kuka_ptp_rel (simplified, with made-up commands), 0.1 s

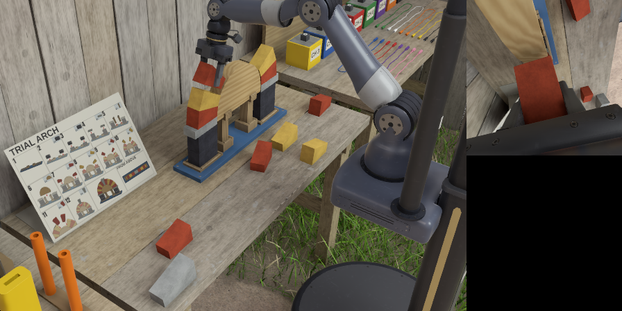R joints -1 52 48 17 80 -92, 657 78 309, 0 30 -96, -100 0 0, 50. Torso joints 528. Base. Camera -348 1350 1197, 47 -66 -59, -81 -59 1

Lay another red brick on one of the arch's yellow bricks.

PTP_REL {A1 -0.02, A2 0.30, A3 0.29, A4 0.03, A5 -0.58, A6 -0.17}
GRIP(40.9)
